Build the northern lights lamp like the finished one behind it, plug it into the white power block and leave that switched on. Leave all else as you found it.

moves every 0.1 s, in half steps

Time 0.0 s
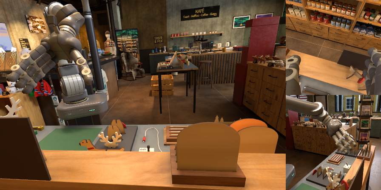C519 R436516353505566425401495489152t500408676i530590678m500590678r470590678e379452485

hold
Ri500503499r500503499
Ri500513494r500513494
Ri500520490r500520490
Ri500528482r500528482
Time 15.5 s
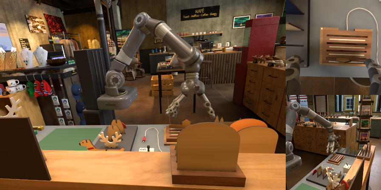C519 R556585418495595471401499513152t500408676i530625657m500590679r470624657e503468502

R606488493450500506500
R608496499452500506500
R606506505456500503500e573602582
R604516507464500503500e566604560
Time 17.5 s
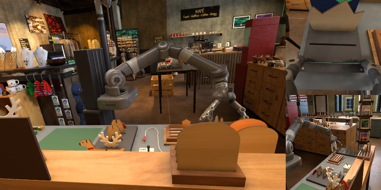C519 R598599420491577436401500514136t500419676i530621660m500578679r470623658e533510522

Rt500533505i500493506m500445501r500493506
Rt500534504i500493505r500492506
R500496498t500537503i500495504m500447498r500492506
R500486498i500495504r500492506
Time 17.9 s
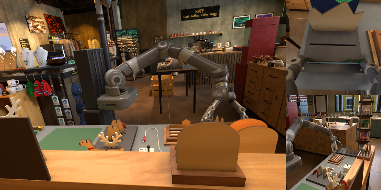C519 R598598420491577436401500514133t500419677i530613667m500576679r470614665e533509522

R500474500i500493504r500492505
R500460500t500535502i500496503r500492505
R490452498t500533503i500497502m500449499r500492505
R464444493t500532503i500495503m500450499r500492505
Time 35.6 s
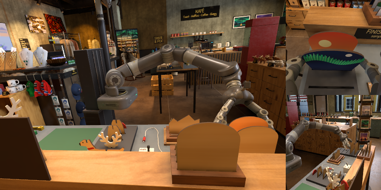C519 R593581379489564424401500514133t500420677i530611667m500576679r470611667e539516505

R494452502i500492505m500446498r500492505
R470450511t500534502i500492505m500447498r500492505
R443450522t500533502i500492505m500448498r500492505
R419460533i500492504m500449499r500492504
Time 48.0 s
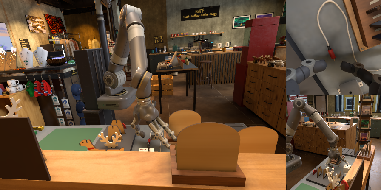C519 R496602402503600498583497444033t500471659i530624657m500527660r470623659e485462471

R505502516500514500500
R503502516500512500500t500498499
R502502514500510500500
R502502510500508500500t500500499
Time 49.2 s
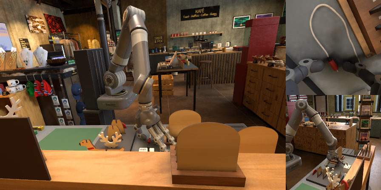C519 R498610405502600498575497434038t500468658i530624657m500530660r470623659e490465470

hold
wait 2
Rt500504500m500496500r500502498
Rt500505500m500495500
hold
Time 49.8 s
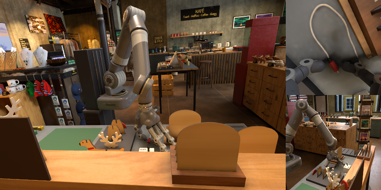C519 R498610405502600498575497434033t500471658i530624657m500527660r470622659e490465469

Rm500495500
Rt500503500m500495500
hold
Rt500503500m500495500
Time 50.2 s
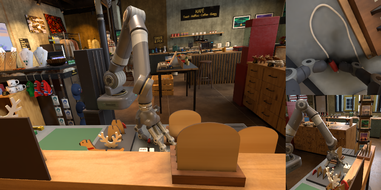C519 R498610405502600498575497434024t500474658i530624657m500522660r470622659e490465469

Rt500503500m500495500
Rt500503500
Rt500504500m500495500
Rt500504500m500495500
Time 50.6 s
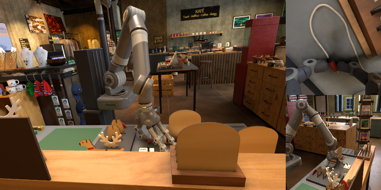C519 R498610405502600498575497434017t500477658i530624657m500517660r470622659e490465469

Rt500504500
Rt500501500m500495500
Rt500505497i500498501m500491495r500501499
Rt500512493i500495504m500481488r500498502
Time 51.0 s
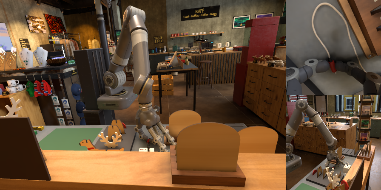C519 R498610405502600498575497434009t500479658i530624658m500512660r470622660e490465469

Rt500517489i500493506m500476481r500494505
Ri500492506m500478484r500492507
Rt500517491i500492506m500475484r500491507
Ri500492506m500475483r500493505
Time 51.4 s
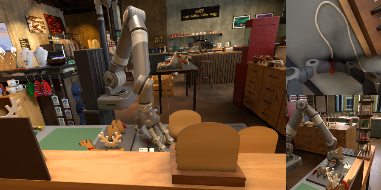C519 R498610405502600498575497434005t500482656i530615665m500510658r470615665e490465469

R500502500t500517491i500492505m500474483r500494504
Rt500518490i500492505m500473482r500494504
Ri500492505r500494504
Ri500492505r500493505
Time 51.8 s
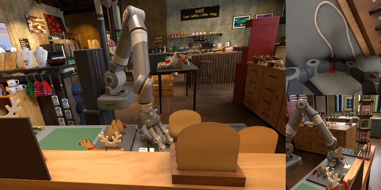C519 R498610405503600497575496434004t500483657i530611668m500510659r470612667e490465469

hold
Rt500519489i500492505m500472480
Ri500492505r500497502
hold
Ri500492505
hold
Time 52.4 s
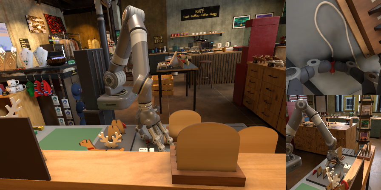C519 R498610405504600496575495434004t500483658i530608669m500510660r470610669e489465469

R498498502
R498492502
R498484502
R498476500502496502500
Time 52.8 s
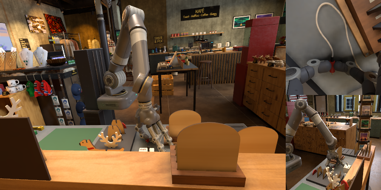C519 R498608405503600497574496433004t500483658i530604672m500510660r470606671e488464471

R500472486500482502500i500495503
R501472470500470500500
R501480464500464500500
R499488464500462500500
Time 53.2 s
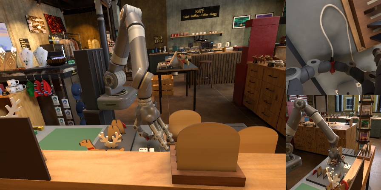C519 R498603400503600498586496449004t500483658i530600675m500510660r470606672e485463470

R501494468500464500500
R499498470500464500500
R499500468500464500500
R499500464500466500500
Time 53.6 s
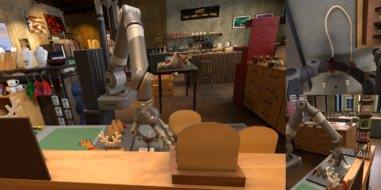C519 R497602393503600499597497475004t500483658i530599675m500510660r470606672e484464464

R497500458500476500500
R495500458500488500500e509516474
R497500474e510510486
R500500492498498500500
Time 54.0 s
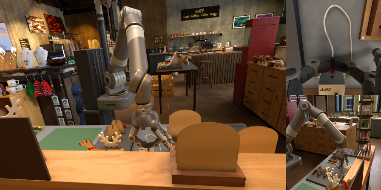C519 R497602385503600500599497487004t500483658i530599675m500510660r470606672e486467458

hold
R500500502
R500500500
R500500494
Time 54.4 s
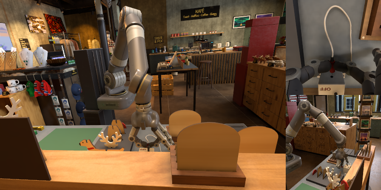C519 R497602385503600499599497488004t500483658i530599675m500510660r470606672e486467459

R498500488
R498500486
R498500488
R498500490
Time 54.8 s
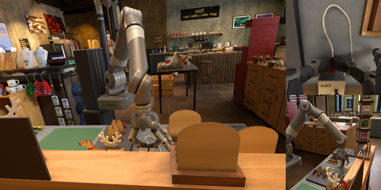C519 R496602382503600499599497488004t500483658i530599675m500511660r470606672e486468457

R498500488
R497498484
R497498482
R499498482
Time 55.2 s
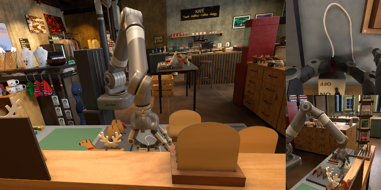C519 R496602381503600500599497488004t500484658i530599675m500511660r470606672e486469455

R499498484
R498498488
R498498488
hold
hold
R498498486
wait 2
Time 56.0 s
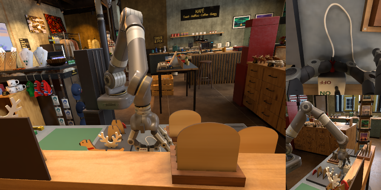C519 R496602380503600500599497488003t500484658i530599675m500511660r470606672e486469455

R500498494
R500498500
R500498502
Rm500470478
hold
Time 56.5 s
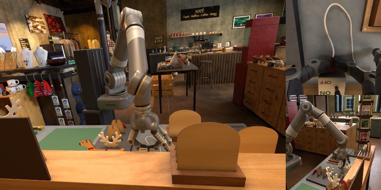C519 R496602380503600499599497488003t500484658i530599675m500511661r470606672e486469455

hold
Rt500509495m500484490r500501499
Rt500500499m500499500r500501500
Rt500498500m500501500r500501500
Rt500497500m500503500
Rt500496500m500503499
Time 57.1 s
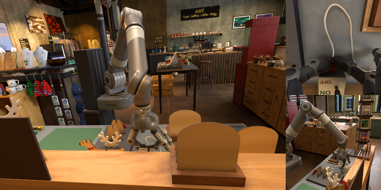C519 R496602380503600499599497488007t500482658i530599675m500512661r470607671e486469456

Rt500492500i500507496m500509499r500505497
Ri500514491m500509499r500508495
Rt500497500i500514491m500507500r500513490
Ri500514490m500503500r500509493
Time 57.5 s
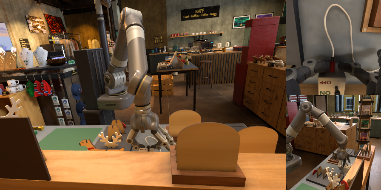C519 R496602380503600499599497488022t500475658i530610668m500521660r470612667e486469456

Ri500513490
R508484500i500511491r500505496
R522458497r500505496
R532454487r500505496
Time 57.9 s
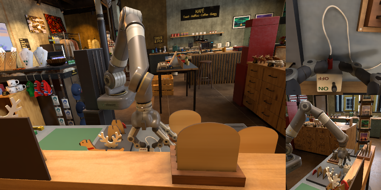C519 R498598380503600499599497488022t500476658i530623658m500522660r470616665e486468458

R539474473r500505496
R533492461502500500500r500505496
R513500458r500505496
R499498468r500505495
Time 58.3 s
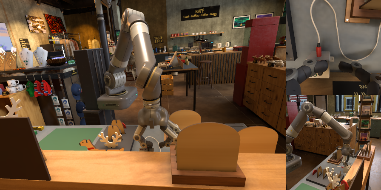C519 R504594372503600500599497488022t500476658i530624657m500522660r470621660e489471454

R495498482
hold
hold
R500500502
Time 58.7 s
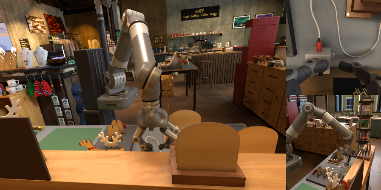C519 R504594370503600500599497488022t500476658i530624657m500522660r470624657e489472453

hold
R500496502t500496500m500504500
R500472512t500487500m500513500
R501446520496500498500t500484507m500521512
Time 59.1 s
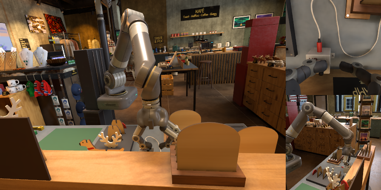C519 R504592371503600500599497488029t500473658i530624657m500525660r470625657e488470454

R501426524486500492500t500477517m500521516
R501416526478500489500t500475516m500526515
R501414528474500485500t500472511m500527508
R501416528469500483500t500471504m500529503
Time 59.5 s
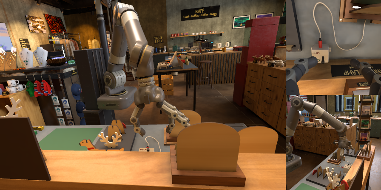C519 R504574376512598484598487489087t500446674i530624657m500556677r470625657e474458471

R501424528467500483500t500469502m500529501
R499432530467500483500t500473501m500523500
R499438530467500483500t500483501m500516500
R501440532465500481500m500508499
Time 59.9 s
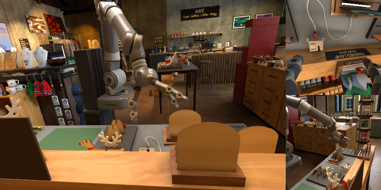C519 R505558382524589460596472494152t500413677i530624657m500588678r470625657e450451489

R503452528472500485500t500494499m500503500
R503476516486500492500t500496499
R502496502
hold
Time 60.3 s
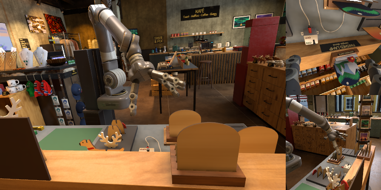C519 R505552386530580449593464499152t500407676i530624657m500591678r470625657e437451496

hold
hold
hold
hold
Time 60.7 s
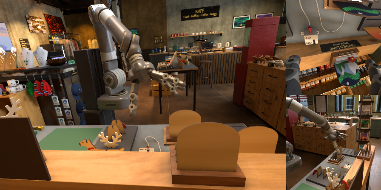C519 R505552386530581449594465499152t500407676i530624657m500591678r470625657e438451496

hold
hold
hold
hold
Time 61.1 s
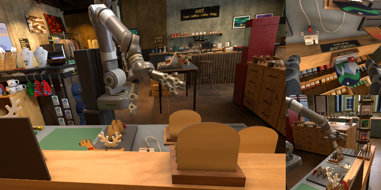C519 R505552386530581449594465499152t500407676i530624657m500591678r470625657e438451496

hold
hold
hold
hold
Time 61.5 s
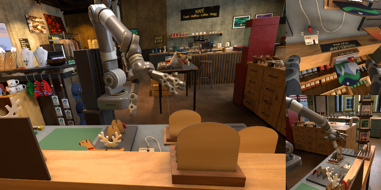C519 R505552386530581449594465499152t500407676i530624657m500591678r470625657e438451496

done
